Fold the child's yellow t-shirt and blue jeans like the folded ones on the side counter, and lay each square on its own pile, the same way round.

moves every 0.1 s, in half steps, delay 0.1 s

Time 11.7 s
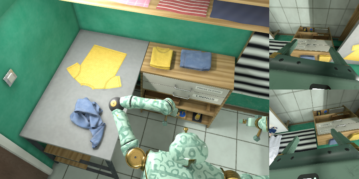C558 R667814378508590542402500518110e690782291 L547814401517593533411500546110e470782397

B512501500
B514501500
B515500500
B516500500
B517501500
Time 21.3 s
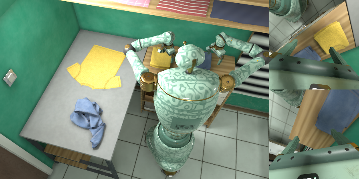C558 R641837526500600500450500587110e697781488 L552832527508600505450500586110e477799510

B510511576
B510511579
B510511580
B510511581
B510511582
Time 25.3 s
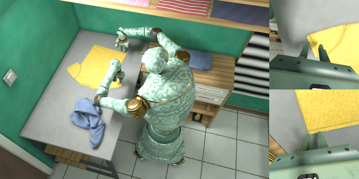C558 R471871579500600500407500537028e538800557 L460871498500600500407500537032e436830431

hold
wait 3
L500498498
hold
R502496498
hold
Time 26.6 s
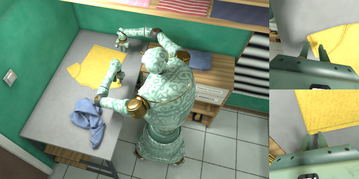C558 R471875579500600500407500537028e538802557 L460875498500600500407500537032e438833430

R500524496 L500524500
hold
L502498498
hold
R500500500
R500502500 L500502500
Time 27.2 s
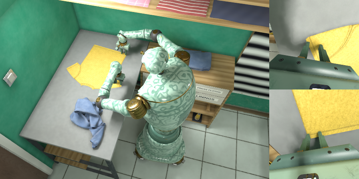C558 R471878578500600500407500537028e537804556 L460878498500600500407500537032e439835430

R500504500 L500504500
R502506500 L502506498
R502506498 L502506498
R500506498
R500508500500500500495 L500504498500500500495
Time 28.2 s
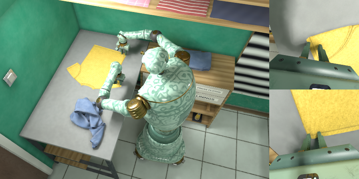C558 R471880578500600500407500538021e537805556 L460879498500600501407500537023e439835430

R500506500
hold
R500504498498500500495 L500504500500500500495
hold
R502506500 L500506498
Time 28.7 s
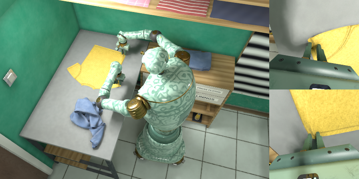C558 R471880578500600500407500538016e537805556 L460879498500600500407500537019e439835430

hold
R502506500500500500496 L500504500500500500494
hold
hold
L500506498
R502506500500500500496 L500506498500500500496
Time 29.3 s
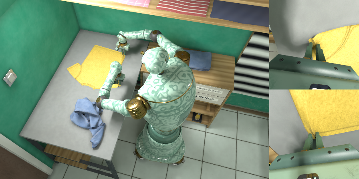C558 R471880578500600500407500538013e537805556 L460879498500600500407500537013e439835430

hold
L500504500
hold
R500506500500500500497 L500506500498500500497
hold
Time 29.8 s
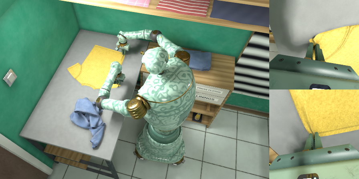C558 R471880578500600501407499538003e537805556 L460879498500600500407500537003e439835430

R500504500498500500504 L500504498500500500504
R500506500
R502506500500500498495 L500506500500500500495
hold
R500506500
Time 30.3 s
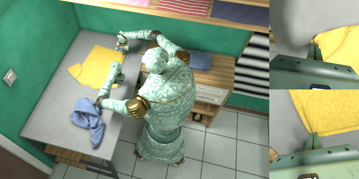C558 R471880578500600500407500538002e537805556 L460879498500600500407500537002e439835430

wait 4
L500504498
hold
hold
R508498498 L506496496
R514488495 L512488495
R518482493 L516480493
R522478493 L518478491
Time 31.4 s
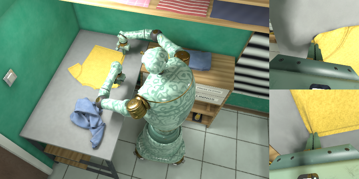C558 R473878578500600500407500538002e540803558 L461877497500600500407500537002e438834430

R529484489 L527486489
R535494486 L535494486
R539496486 L539496484
R539496484 L539496484
R539498484 L539498484
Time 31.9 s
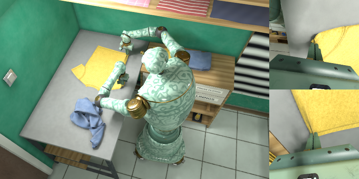C558 R481875574500600500407500538002e551800563 L470875494500600500407500537002e437832431

R539498486 L539498484e506504506
R539498484 L539498484e508504506
R539498484500500500500 L539498484e506500508
R537496486 L537496484e504498510
R539496486 L537496482e506498510
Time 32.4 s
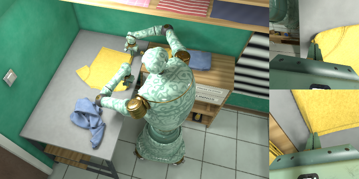C558 R492875570500600500407500538002e562799565 L480874490500600500407500537002e438832433

R539498484 L539498484
R539498484 L539498484
R539498484 L539498484
R539496484 L539496484
R539498484 L539496484
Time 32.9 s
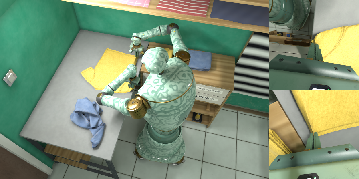C558 R502874566500600500407500538002e572798567 L490874485500600501407500537002e440831436

R539498486 L539498484
R539498486 L539498482e513502517
R535498486 L535496484e513502517
R523498489 L521498489
hold
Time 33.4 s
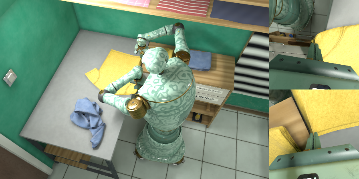C558 R512874562500600500407500538002e581797567 L500873481500600501407500537002e442830440

hold
L500500500498500500500
hold
hold
hold
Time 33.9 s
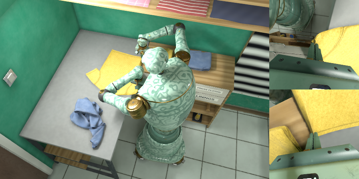C558 R512874562500600500407500538002e581797567 L500873481500600500407500537002e443830440

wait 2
R500496500498500496500 L498482500500502496500
R498492500498500492500 L496468502498502492500
R496488502497500488500 L490464504496502492500
R494490502497500488500 L484464505496500492500
R494490504496500490500 L478464509496500490500
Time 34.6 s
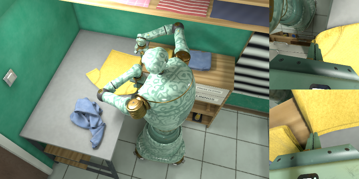C558 R511872562506600498408507538002e576796567 L499867482505600498408505538002e439825440

R492490504496500490500 L473468511496500490500e487488487
R490492504494500490500 L467470513496500492500e487490487
R488494503494500490500 L463474514496500492500
R486494505497498488500 L459476516496500490500
R484492505497500488500 L455480518496500490500
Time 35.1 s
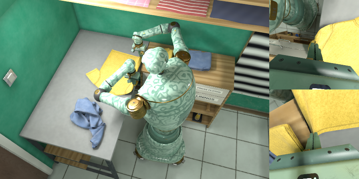C558 R508870564516598493409517537002e567794566 L490859486514599495409515538002e435822436

R482494505496500490500 L451484520496500492500
R484496505496500490500 L449486522496500492500e494496492
R484498507494500490500 L449492522496500492500
R482500507494500490500 L447498522496500492500
R482502505496500490500 L447500522496500492500
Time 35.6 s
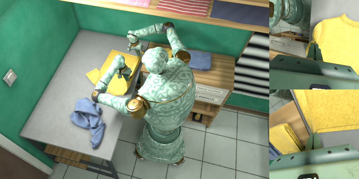C558 R504870566526596489411528536002e556794564 L476855491523597491410525537002e433820433

R482502505496500490500 L447504522496500492500
R482502507496500490500 L447508522496500492500
R482504507496500490500 L449512522498500492500e508510506
R484506505496500490500 L453516520498500492500e510514508
R486506505496498490500 L455522518496500492500
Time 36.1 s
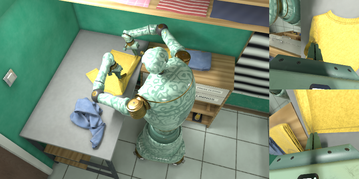C558 R498871568535592486415538535002e544795560 L462857497531594488413534536002e434821435

R486506505497498488500 L457526518496500492500
R488508505497500488500 L461528518496500494500
R488510503496500490500 L467530515496500494500
R492510504496500490500 L471532511498500492500
R492510502496500490500 L476536509498498492500
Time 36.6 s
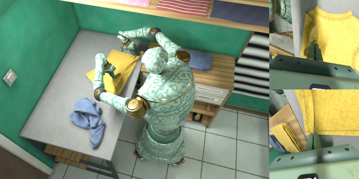C558 R495873569545588482419548533002e532800553 L451865502539591484416542535002e438823440

R494512502494500490500 L482538507496498492500
R498512502495500488500 L490538506496500492500
R498512500496500490500 L494536504498500492500
L498522502498500496500
R500500498
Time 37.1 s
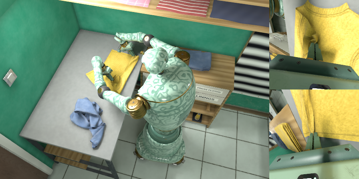C558 R493876570553582479424557531002e522808544 L447875503547586482420550533002e444825445

hold
L500498498
hold
hold
hold
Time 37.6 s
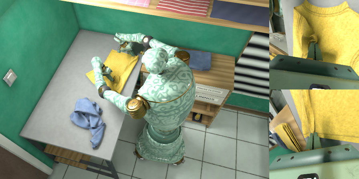C558 R493876570553582479424557531002e522807544 L447875503546587481420550533002e444825445

hold
R498500502498500498500 L496498502
R492500504e468538452 L490498504
R492498500500500500500e478526465 L492498502
hold
hold
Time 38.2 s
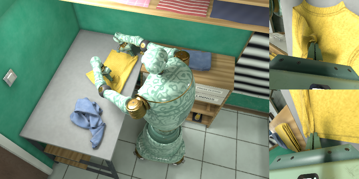C558 R492876570553582478424557531002e517813538 L445875504546587481420550533002e444824446

hold
hold
hold
hold
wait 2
R496500504504500504500e517476525 L498498502
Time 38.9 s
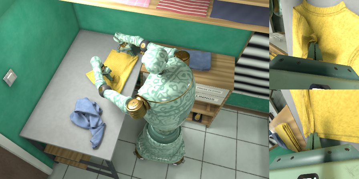C558 R492876570553582478424557531002e517813538 L445875504546587481420550533002e444824446

R488498505505500512500e534456546 L494498502
R482496507507500518500e536458544 L494498504
R482496505507500518500 L494500502
R484496505507500516500 L494500502
R486498505505500514500 L494498502
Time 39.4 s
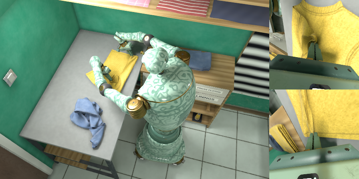C558 R488876572543589483418546533002e525803548 L444875504547587481420550533002e445823448

R490498504504500510500
hold
hold
hold
hold
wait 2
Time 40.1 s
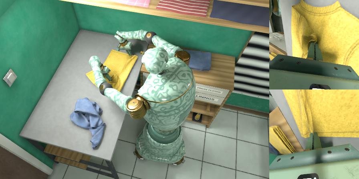C558 R486876572538591485415540534002e527802549 L443875505546587481420550533002e446822449

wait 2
R498498500500500502510 L498498500502500504510
R496498502502500504500 L496498502502500506500
R496496502502502504500 L494498502502500506500
R496496502502502504506 L494498502504500506506
R496498502502500504500 L494498502504500506500
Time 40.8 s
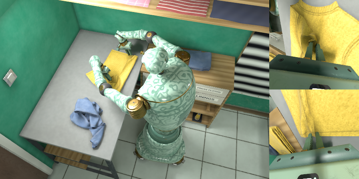C558 R485875573535593486414538536018e528802550 L442875505542589483418546534018e445822447

R496498500502500504506 L494498500502500506506
R496498502502500504500 L496496502502500508500
R496496502502500504500 L494496502504500508500
R492492504504500508500 L492494502504500508500
R490488504504500510503 L490490504506500510504
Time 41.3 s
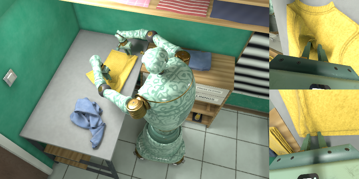C558 R484875573530594488413533536024e530801552 L440874506536592485415539535024e443823446

R490486504504500510500 L490486506505500512500
R490486504504500510500 L488486503505500514500
R490486504506500510500 L488486503505500514500
R490486504505500512503 L488486505505500512504
R488484503503500512500 L488486505505500512500
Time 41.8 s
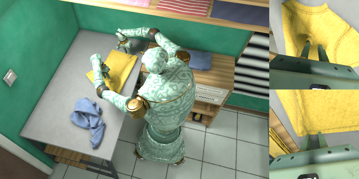C558 R481872575521597492410522537030e534797555 L436871507524596490411526536032e441822443

R488480503504500510507 L488482503505500512507
R488462495504500510500 L488462497505500512500e486492489
R491442488506500510508 L486442491505500512507
R491430486506500510500 L486432489505500512500
R491428486504500510507 L486432489503500512507
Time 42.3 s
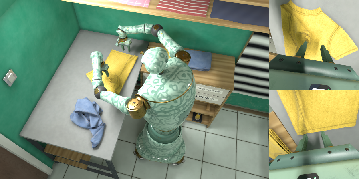C558 R477858573510599496408511538053e540790558 L432857507511599496408512538053e436818439

R489430485504500510500 L486434489503500512500
R491430486504500510508 L486432489505500512507
R491430484504500510500 L486432489505500512500
R491434484504500510500 L486436489503500512500
R494458490 L490460494
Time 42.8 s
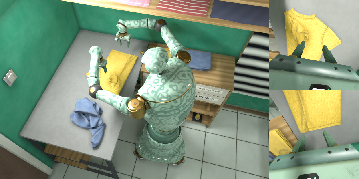C558 R474841569501600500408501538060e545780559 L428841504500600500407500538060e431807435

R498486496500500502500 L498486498
hold
hold
L528520493500502500488
L554540491502502500476e500540490
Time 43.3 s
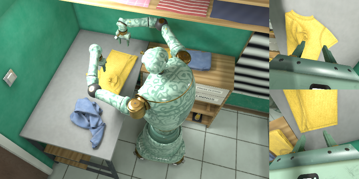C558 R474839569500600500408500538060e545779559 L430841504500600500408500538049e430806435

L565550489e504546490
L563550489500500500488e506540492
L565548489e508536496
L567548489500500498488e510538498
L563548489
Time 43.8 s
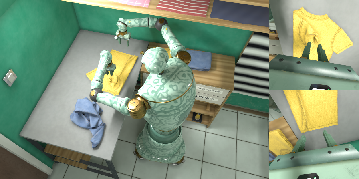C558 R474840569500600500408500538060e545779559 L448855501500600500408499538012e432818433

L563550489500500500488
L565550489
L561548489
L536544494
L510540500e516536497
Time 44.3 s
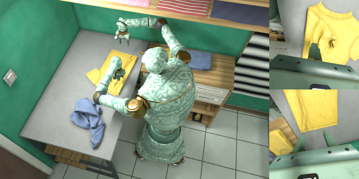C558 R474840569500600500408500538060e545779559 L462868499499600500408499538000e436827433

L498538502e516536495
L496536504
L490522508
L479508511
L475502515
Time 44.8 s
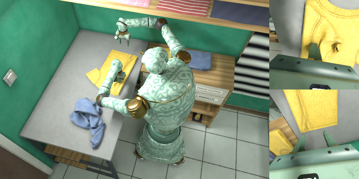C558 R474839569500600500408500538060e545779559 L460876501500600500408500538000e439833433

L475502515
L473500515
L473500513
L475502513
L475502513
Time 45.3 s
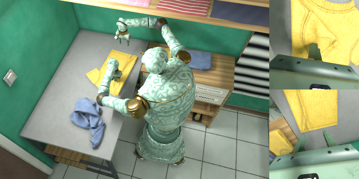C558 R474840569500600500408500538060e545779559 L453877505500600500408500538000e440833434

L473500515
L473500515
L475500515
L475498515
L475498515
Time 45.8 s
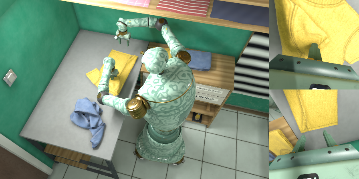C558 R474840569500600500408500538060e545779559 L445877509500600500408500538000e441831437

L473500513
L473500513
L475500515
L475500515502500500500
L473494513502500500511
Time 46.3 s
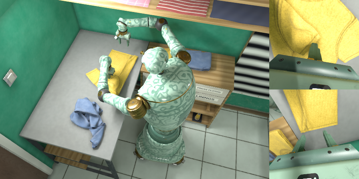C558 R474840569500600500408500538060e545779559 L438877513500600500408500539000e442829441

L472462503
L472430493500500500519
L472414489
L473414487500500502511e478456497
L473414487e480454497
